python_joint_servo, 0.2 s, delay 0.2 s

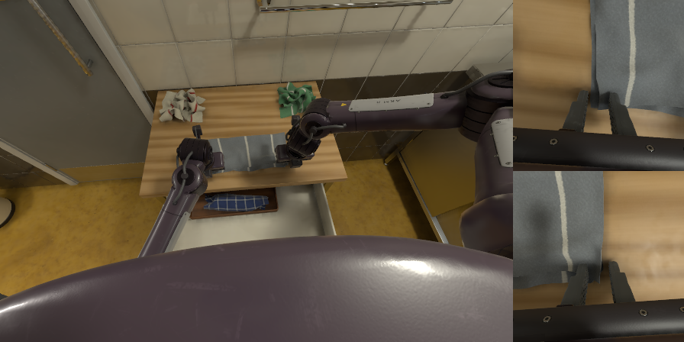R joints 82 40 -114 100 -51 -24 144, 493 -160 144, 29 3 -96, 3 -100 -2, 26. L joints 1 6 -24 102 14 -85 11, 487 110 143, 29 -1 -96, 1 -100 1, 26. Torso joints 769. Base. Camera 120 -8 786, 47 -5 -88, -11 -99 0
right.servo_j([1.428, 0.696, -1.988, 1.745, -0.891, -0.423, 2.510])
right.gripper.move(0.026)
left.servo_j([0.020, 0.098, -0.427, 1.781, 0.249, -1.482, 0.197])
left.gripper.move(0.026)
torso.move(0.769)
base.move(0.000, 0.000, 0.000)

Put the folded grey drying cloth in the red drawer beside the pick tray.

right.servo_j([1.460, 0.726, -1.966, 1.786, -0.933, -0.417, 2.523])
right.gripper.move(0.044)
left.servo_j([0.033, 0.113, -0.429, 1.833, 0.256, -1.536, 0.204])
left.gripper.move(0.044)
